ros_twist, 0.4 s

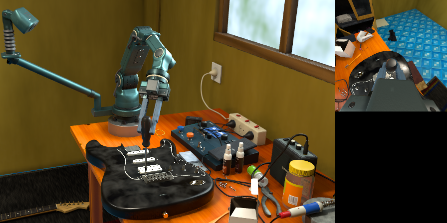R 458 -96 914, 55 -41 -73, -60 -80 1, 23. Camera 1474 -485 1359, -86 38 -34, 40 92 3

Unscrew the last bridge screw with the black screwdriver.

twist: {linear: {x: -0.001, y: -0.001, z: 0.000}, angular: {x: 0.00, y: -0.01, z: -0.68}}
gripper: {position: 0.000}
